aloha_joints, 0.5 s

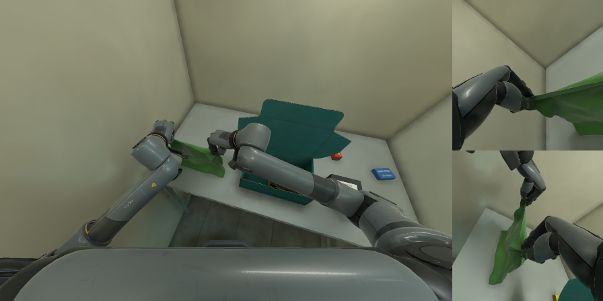R joints 26 38 -52 127 29 -59 22, 466 41 189, 12 16 -98, 59 78 20, 0, tips 16 38 124, 24 52 125, 6 50 125, -14 43 56. L joints -2 39 -29 131 -17 -71 46, 521 226 214, 37 21 -91, -93 -1 -38, 0, tips 16 -39 124, 24 -51 125, 6 -49 125, -13 -48 121. Torso joints 755. Base. Head 0 54. Camera 123 0 679, 58 0 -81, 0 -100 0
[-0.034, 0.676, -0.505, 2.290, -0.294, -1.244, 0.805, 0.00, 0.016, -0.039, 0.124, 0.024, -0.051, 0.125, 0.006, -0.049, 0.125, -0.013, -0.048, 0.121, 0.459, 0.669, -0.909, 2.218, 0.509, -1.032, 0.382, 0.00, 0.016, 0.038, 0.124, 0.024, 0.052, 0.125, 0.006, 0.050, 0.125, -0.014, 0.043, 0.056, 0.755, 0.000, 0.000, 0.000, 0.001, 0.949]

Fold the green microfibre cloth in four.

[0.081, 0.665, -0.526, 2.142, -0.168, -1.182, 0.773, 0.01, 0.019, -0.056, 0.118, 0.023, -0.041, 0.122, 0.006, -0.043, 0.122, -0.013, -0.048, 0.121, 0.459, 0.644, -0.896, 2.086, 0.496, -0.959, 0.372, 0.00, 0.019, 0.059, 0.116, 0.023, 0.041, 0.121, 0.006, 0.041, 0.120, -0.013, 0.043, 0.056, 0.755, 0.000, 0.000, 0.000, 0.001, 0.948]
